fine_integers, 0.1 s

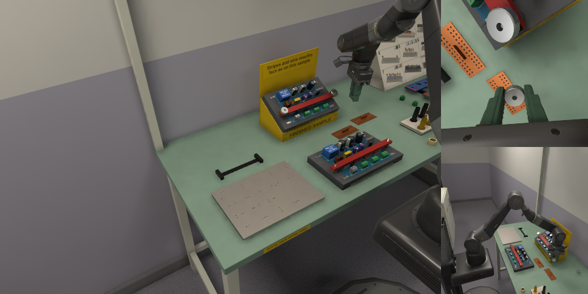R 599 -247 88, 0 0 -100, 89 -46 0, 26. Base. Camera -99 684 693, 72 -33 -61, -48 -88 -8
59870,-24729,8779,26870,16248,54,2648,0,0,0

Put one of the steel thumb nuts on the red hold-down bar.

55208,-23062,9607,23862,20496,-67,0,-2,5,-1
